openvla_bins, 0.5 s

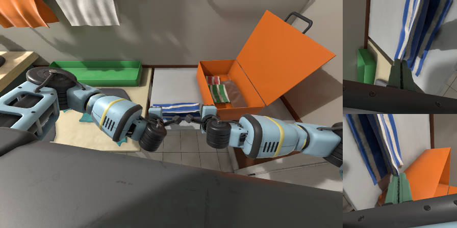R 148 -15 552, 1 -37 93, -2 -93 -37, 2. L -62 -8 548, -2 -37 93, 1 93 37, 2. Base. Head 9 57. Camera 1300, 0 -54 -84

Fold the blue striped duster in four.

128 135 131 136 128 128 0 128 135 131 135 128 128 0 128 128 128 128 128
